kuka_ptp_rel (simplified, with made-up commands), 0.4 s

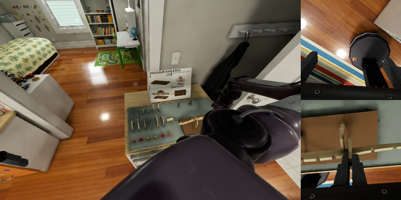R joints 76 117 -110 83 -58 10 88, 129 -684 974, 0 0 -100, -50 -87 0, 4. L joints 146 53 -135 117 -80 29 144, 420 275 1220, 0 0 -100, 0 -100 0, 110. Torso joints 879. Base. Head -40 48. Camera 114 -53 1588, 51 -43 -75, -64 -77 0

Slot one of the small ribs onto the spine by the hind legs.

R: PTP_REL {A1 0.28, A2 -0.92, A3 -1.80, A4 -0.74, A5 1.57, A6 0.27, A7 0.38}
R: GRIP(0.0)
